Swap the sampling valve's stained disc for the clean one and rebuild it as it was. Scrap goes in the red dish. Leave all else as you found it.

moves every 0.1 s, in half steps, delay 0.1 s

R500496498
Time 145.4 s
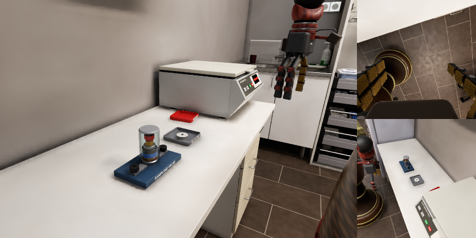C519 R587538418500600500570501571132e589388350

B500499502
B499497508
B498493517
B496490527
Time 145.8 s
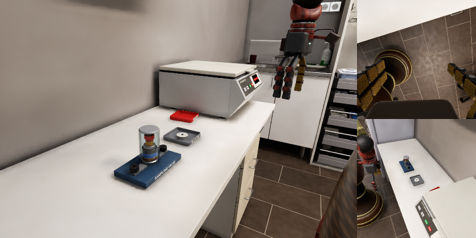C519 R586538419500600499569501572132e589388351

B495487535
B495483543
B494480551
B493478558
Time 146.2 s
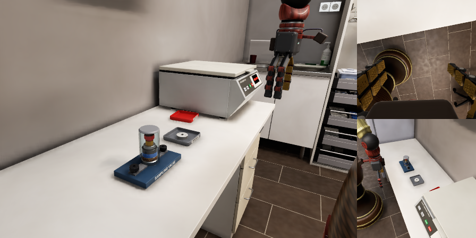C519 R578538420500600500561501579132e588388353

B493475564
B493472570
B492471575
B491470579
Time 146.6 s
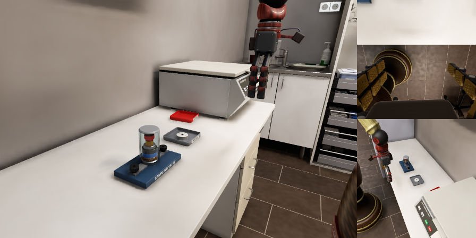C519 R562538420500600499545501589132e585388356

B491468582
R502496496 B491467584
B491466586
B491466586
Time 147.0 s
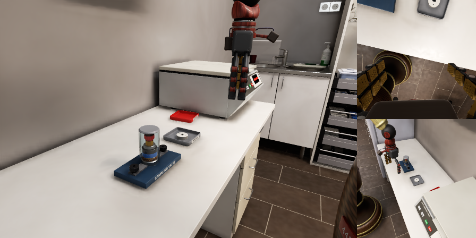C519 R542538416500600499522501598132e580388358

B491467585
B491468584
B491468582
B492469578
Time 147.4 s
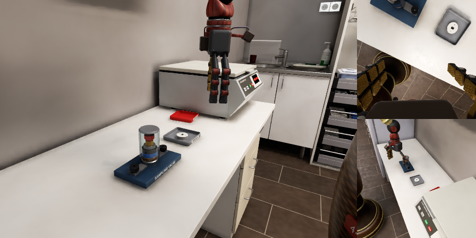C519 R524538406500600499497501600132e575388360

B492471573
B492474568
B493476562
B494478556
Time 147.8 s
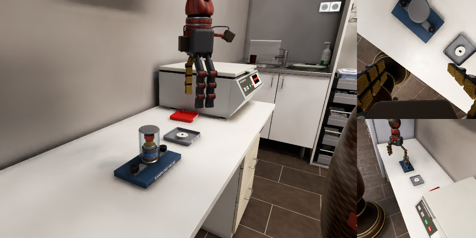C519 R511538396500600499477501597132e570388361

B494481549
B495484541
B496487532
B497491524
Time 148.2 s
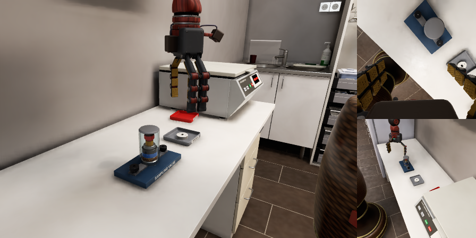C519 R504538387500600500464501593132e567388361

B498495515
hold
hold
hold
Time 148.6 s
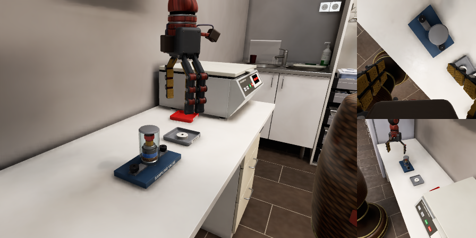C519 R502538384500600500460501592132e566388360

hold
R500502506500546500460
R497508510500594502460
R495514518500616502460
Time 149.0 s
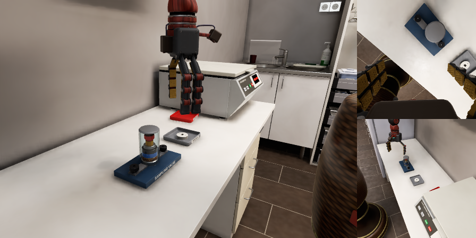C519 R502538385500600499481501598132e565389361

R493516522500616500500
R490518531500614500460
R486518537500614500460
R487520543498614500460
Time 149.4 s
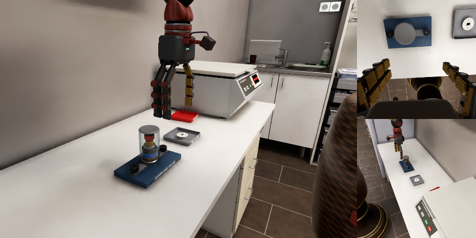C519 R499543391500600500561500579111e562392364

R483518545500616502460
R483520547500616502460
R483524543500614500460
R485528541500614500460
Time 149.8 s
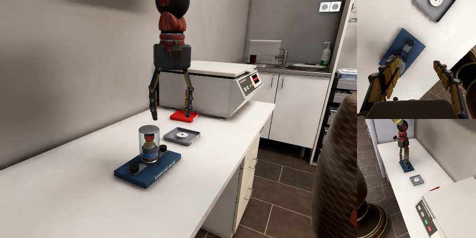C519 R495548401500600499600501507074e557397370

R486532537500616500464
R490538531500616500500
R492544525500616500500
R495546516500616500500
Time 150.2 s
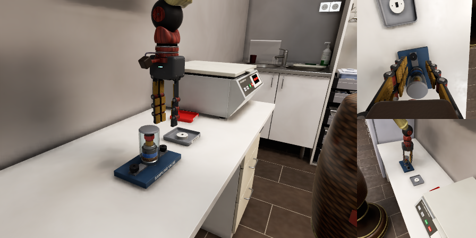C519 R492556408500600498572499431038e552404376

R497544508500616500500
R500538504500616500500
R500532502500608500500
R502524500500570500500
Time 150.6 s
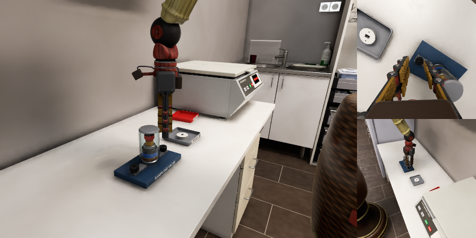C519 R491566410500600498497498400034e548412380

R502520500
R502510500500504502500
hold
R504496498
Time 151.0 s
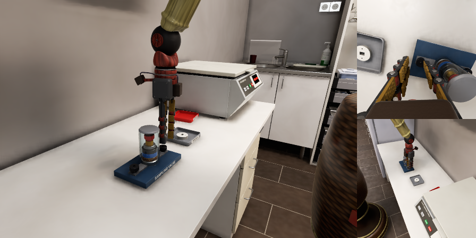C519 R491570410499600498475497403034e546415381

R504496498
hold
hold
R504494500
R504492500
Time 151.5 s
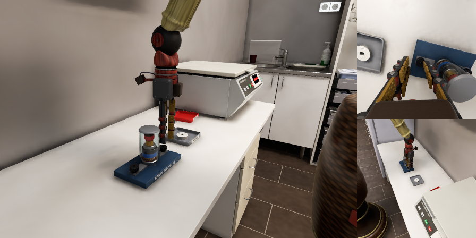C519 R491570410499600498476497403034e546415381

hold
R502496498
hold
hold
R497504490
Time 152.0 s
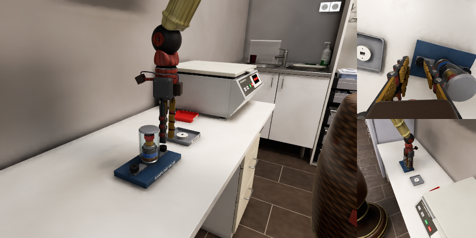C519 R491569410499600498476497403034e546415381

R491514481500500500483
R493528482
R498536494
R504526500
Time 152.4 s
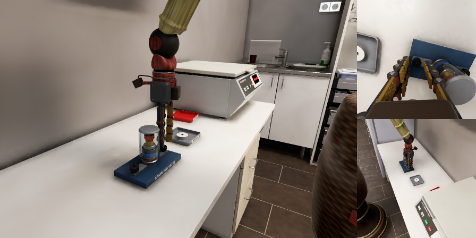C519 R490573408499600498476498403034e544417380

hold
hold
hold
hold
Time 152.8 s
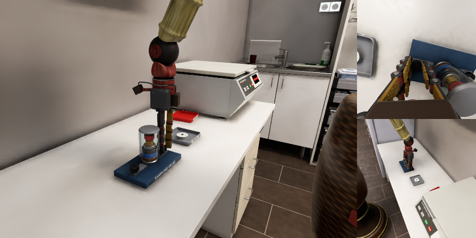C519 R490576408499600498476497403023e543420381

hold
R502494500500450502493
R502494500500400502500
R502494500502376502500
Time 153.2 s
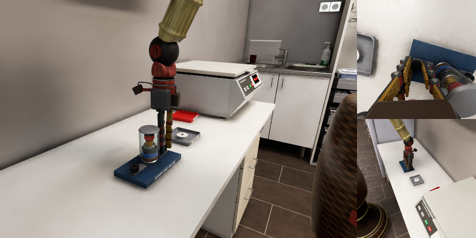C519 R490576408499600498488498401023e543420381

R502494500502376504500
R502494498502376504500
R502494498502376504500
R502494498502376504500
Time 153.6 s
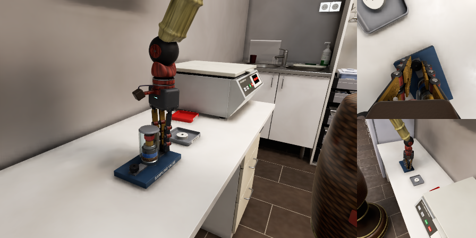C519 R490576408499600497569499428023e543420381

R502494498502376504500
R502494498502376504500
R502494498500376504500
R502494498500376504504
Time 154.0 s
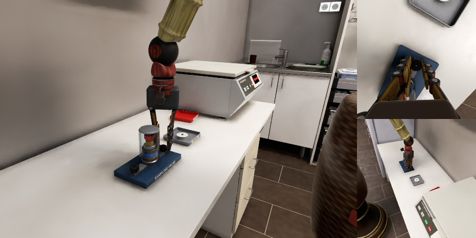C519 R490576408499600498600501509023e543420381

R502494498500376504500
R502494498500376504500
R502494498500376504500
R502494498500376504500
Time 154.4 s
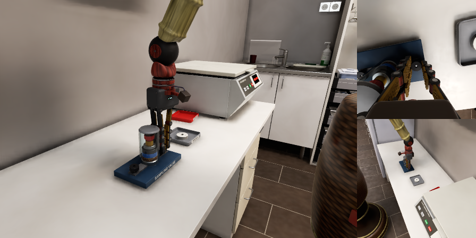C519 R490576408499600498555502584023e543420381

R502494498500376502500
R502494498502376502500
R502494498502376504500
R502494498502376504500
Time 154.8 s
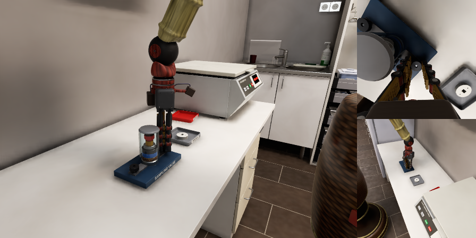C519 R490576408499600498469502595023e543420381

R502494498502376504500
R502494498502376504500
R502494498502376504500
R502494498502376504500
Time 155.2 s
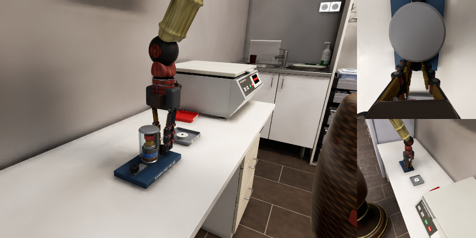C519 R490576408499600498407500535023e544420381

R502494498500376504510
R502494498500378504507
R502494500502386504500
R502494500502426502500
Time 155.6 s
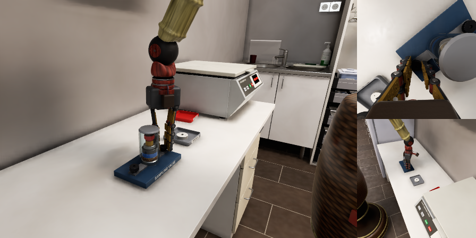C519 R490576408499600497414498450023e544421381

R502494500500470502500
hold
hold
hold
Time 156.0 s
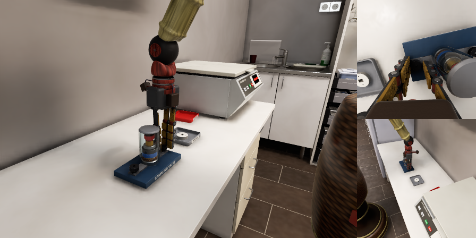C519 R490576408499600498435497424030e544420380

hold
R502498498500550500500
R502498498500600498500
R504496498498622498500
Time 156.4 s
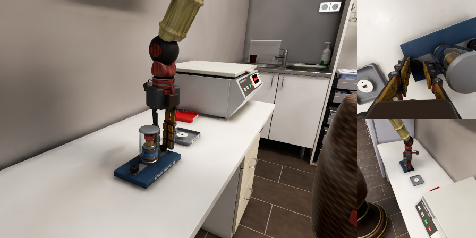C519 R490576408499600498419498441030e544420380

R502496500498622498500
R502496500498624498500
R502496500498624498500
R502496498498624498500
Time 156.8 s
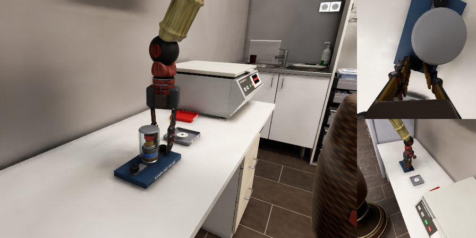C519 R490576408499600497403499526030e544420381

R502496498498624496500
R502496500498624496500
R502496500500624498500
R504496500500624498500
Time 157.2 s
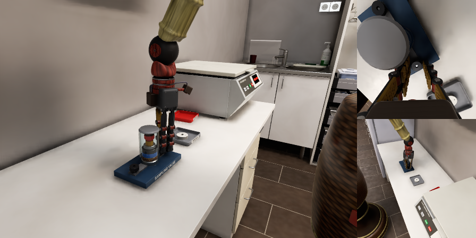C519 R490576408499600497460502592030e544420381

R504496498498624498500
R502496500498624498500
R502498500498624498500
R502498500498622498500
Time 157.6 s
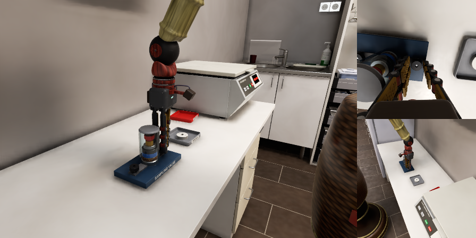C519 R490576408499600498546503589030e544420381

R504496498498622498500
R502496498498624496500
R502496498498624496500
R502498500500624498500
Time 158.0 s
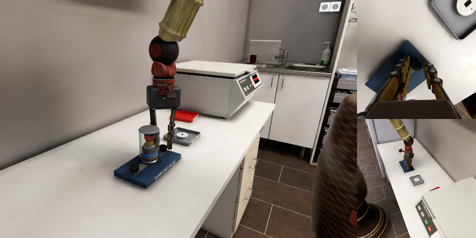C519 R490576408499600497598501520030e544420381

R504498500500624498500
R504496498498624498500
R504496498498624498500
R502496500498624498500
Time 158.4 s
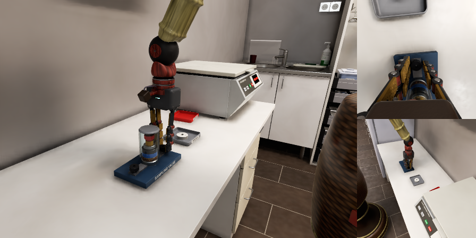C519 R490576408499600497577499436030e543420381

R502496500500624498488
R502496500500624498500
R502496498500614498500
R502496498498574500500
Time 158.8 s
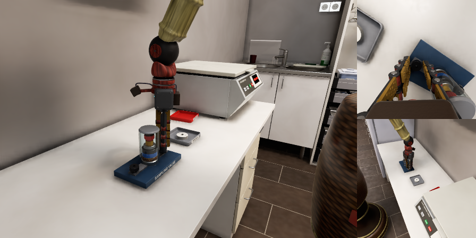C519 R490576408499600498498498400028e543420381

hold
R502496500500504500500
hold
hold
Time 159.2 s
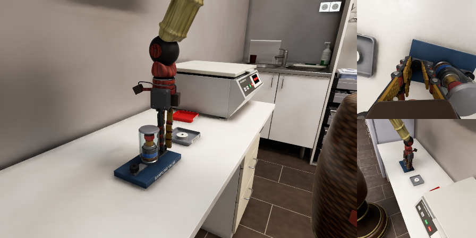C519 R490576408499600498476497403023e543420381

hold
R502496500500450502500
R502496500502402502500
R502496500502378502500
R502496498502376504500
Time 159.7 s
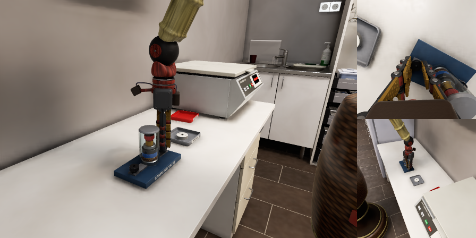C519 R490576408499600498510498401023e543420381

R502496498500376504500
R502496498502376504500
R502496498502376504500
R502496498502376504500
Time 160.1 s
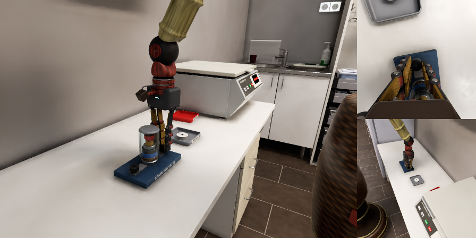C519 R490576408499600498584499446023e544420381

R502496498500376502500
R502496498500376502500
R502496498500378504500
R502496498500376504500
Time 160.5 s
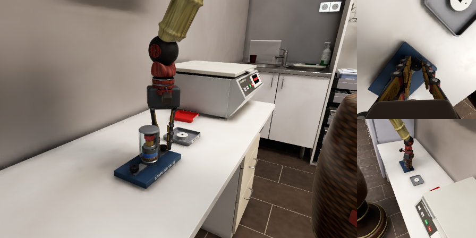C519 R490576408499600498595501531023e544420381

R502496498500376504500
R502496498502376504500
R502496498502376504500
R502496498500376502500
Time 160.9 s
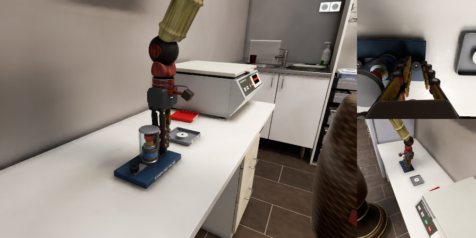C519 R490576408499600498535502594023e544420380

R502496498500376502500
R502496498502376502500
R504496498502376504500
R504496498502376504500
